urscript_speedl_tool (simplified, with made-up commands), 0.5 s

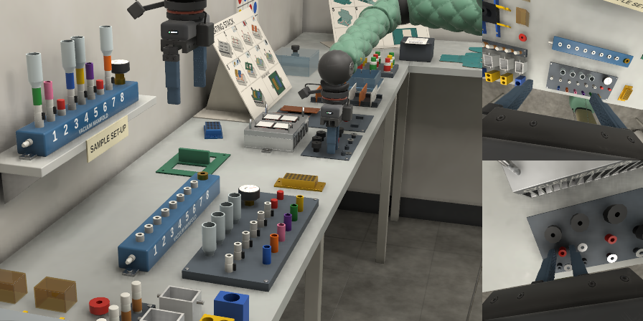R 236 663 1951, 0 100 0, 31 0 95, 26. L -91 349 1339, 0 100 0, 31 0 95, 110. Base. Camera 678, 0 34 94, 100 0 0

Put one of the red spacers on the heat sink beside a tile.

right: speedl(in_tool([0.000, 0.000, 0.001, 0.00, 0.00, 0.00]), a=5)
right: rq_move(234)
left: speedl(in_tool([0.000, 0.000, 0.000, 0.00, 0.00, 0.00]), a=5)
left: rq_move(0)
set_base([0.000, 0.000, 0.000])
